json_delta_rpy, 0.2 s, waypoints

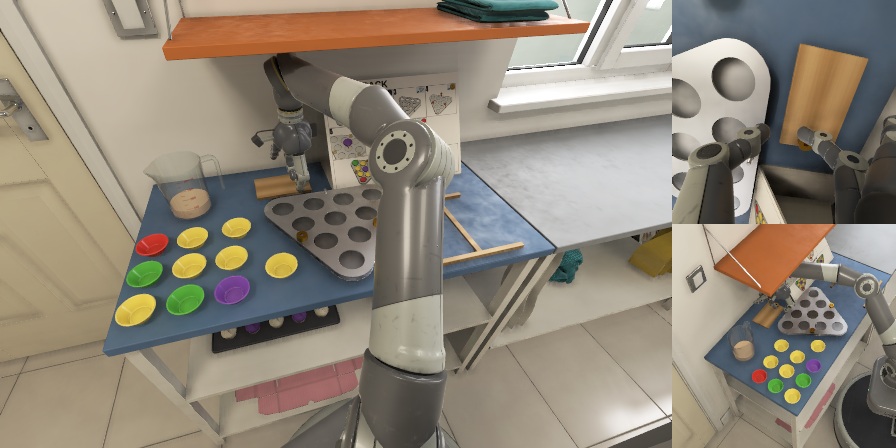R 689 -163 815, 2 0 -100, 99 -12 2, 36, tips 0 -31 176, 30 125 157, 0 29 178, -30 124 157. Base. Head -31 42. Camera 12 114 1299, 63 -38 -67, -52 -86 0

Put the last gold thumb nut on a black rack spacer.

{"arm": {"position": {"x": 14.7, "y": -18.3, "z": -1.1}, "rotation": {"roll": -0.4, "pitch": 0.3, "yaw": 19.0}, "grip": 0.23, "thumb": {"thumb_x": 0.0, "thumb_y": 0.2, "thumb_z": -0.2}, "index": {"index_x": 0.0, "index_y": 0.6, "index_z": 0.1}, "middle": {"middle_x": 0.0, "middle_y": -0.3, "middle_z": -0.1}, "ring": {"ring_x": 0.0, "ring_y": 0.1, "ring_z": 0.3}}, "head": {"pan": 0.1, "tilt": 0.0}}
